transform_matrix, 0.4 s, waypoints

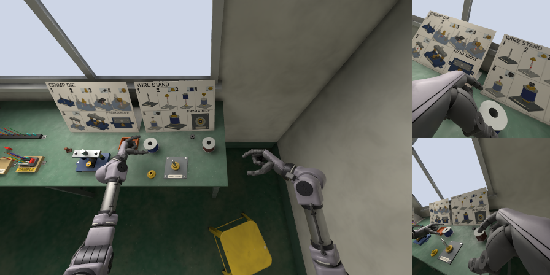R 441 -172 232, -7 82 -57, 100 9 0, 36, tips 15 11 124, 24 82 126, 5 44 74, -11 40 66, -27 38 59. L 596 347 86, 48 -64 -60, -81 -59 -1, 62, tips 15 6 125, 25 -98 126, 5 -44 74, -11 -40 66, -27 -37 59. Base. Head 0 62. Camera 224 0 872, 47 0 -88, 0 -100 0
right matrix: -0.051 0.996 -0.072 0.441 0.570 0.088 0.817 -0.172 0.820 0.000 -0.572 0.232; gripper: 0.036; thumb: 0.015 0.011 0.124; index: 0.024 0.082 0.126; middle: 0.005 0.044 0.074; ring: -0.011 0.040 0.066; little: -0.027 0.038 0.059
left matrix: 0.346 -0.809 0.475 0.596 -0.494 -0.588 -0.641 0.347 0.798 -0.013 -0.603 0.086; gripper: 0.062; thumb: 0.015 0.006 0.125; index: 0.025 -0.098 0.126; middle: 0.005 -0.044 0.074; ring: -0.011 -0.040 0.066; little: -0.027 -0.037 0.059
base: 0.000 0.000 0.000
head: 0.001 1.082

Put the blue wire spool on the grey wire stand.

right matrix: -0.051 0.996 -0.072 0.440 0.570 0.088 0.817 -0.172 0.820 0.000 -0.572 0.231; middle: 0.005 0.044 0.075
left matrix: 0.346 -0.809 0.475 0.596 -0.493 -0.588 -0.641 0.347 0.798 -0.012 -0.603 0.086; gripper: 0.079; thumb: 0.015 0.011 0.123; index: 0.026 -0.105 0.125; middle: 0.005 -0.077 0.119; ring: -0.011 -0.040 0.065
